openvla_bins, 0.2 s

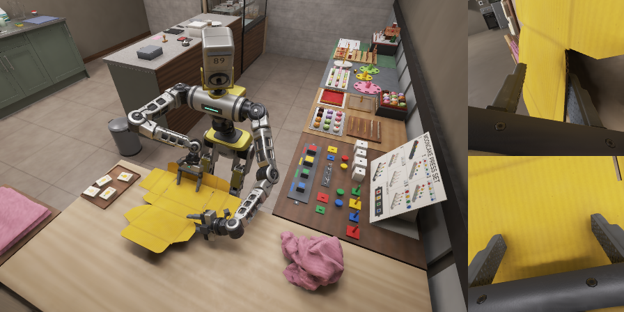R -231 150 1164, -22 95 23, -92 -28 29, 100. L -180 279 977, -88 3 48, 14 97 19, 45. Base. Camera 1780, 0 -72 -69

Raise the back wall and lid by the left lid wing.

128 128 128 128 128 128 232 128 127 128 123 127 129 12 128 128 128
